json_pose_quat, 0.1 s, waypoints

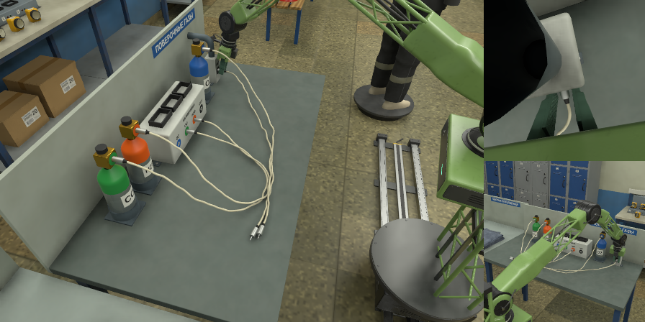R 1097 -145 48, 23 4 -97, 17 -99 0, 25. Base. Camera 428 1042 797, 31 -65 -69, -90 -43 0
{"arm": {"position": [1.097, -0.145, 0.048], "rotation": [0.010, -0.989, -0.086, -0.119], "gripper": 0.025}, "base": [0.000, 0.000, 0.000]}

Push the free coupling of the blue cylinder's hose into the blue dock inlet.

{"arm": {"position": [1.088, -0.149, 0.077], "rotation": [0.011, -0.989, -0.087, -0.118]}}
